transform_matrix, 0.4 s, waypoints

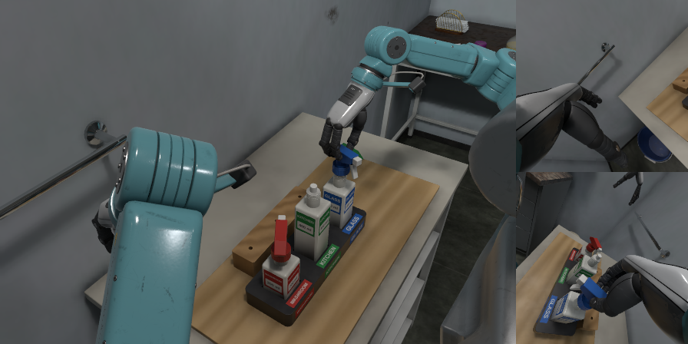R 493 -173 240, 1 1 -100, 27 96 1, 16, tips 15 30 124, 21 61 125, 5 62 125. L 476 317 358, 0 0 -100, -100 0 0, 96, tips 15 12 123, 21 -106 124, 4 -106 125. Base. Camera 135 484 764, 53 -58 -62, -76 -65 -4
right matrix: -0.963 0.270 0.007 0.493 0.270 0.963 0.007 -0.173 -0.005 0.008 -1.000 0.240; gripper: 0.016; thumb: 0.015 0.030 0.124; index: 0.021 0.061 0.125; middle: 0.005 0.062 0.125
left matrix: 0.000 -1.000 0.000 0.476 -1.000 0.000 -0.001 0.317 0.001 0.000 -1.000 0.358; gripper: 0.096; thumb: 0.015 0.012 0.123; index: 0.021 -0.106 0.124; middle: 0.004 -0.106 0.125
base: 0.000 0.000 0.000

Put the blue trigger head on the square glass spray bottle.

right matrix: -0.847 0.532 0.006 0.493 0.532 0.847 0.002 -0.173 -0.004 0.005 -1.000 0.226; gripper: 0.001; thumb: 0.018 0.055 0.114; index: 0.020 0.046 0.119; middle: 0.005 0.051 0.121
